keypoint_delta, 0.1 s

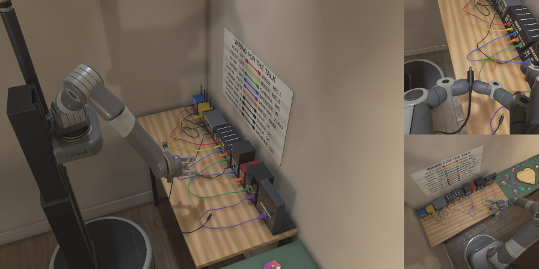R -139 1146 1147, 5 74 67, 99 -10 4, 4, tips 0 -16 158, 30 93 177, 0 11 161, -30 95 176. Base. Camera 1382, -1 64 77, 100 1 0

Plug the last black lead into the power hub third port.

R489511557494499498485500501t500512492i500501500m500483490r500499500 B500500500
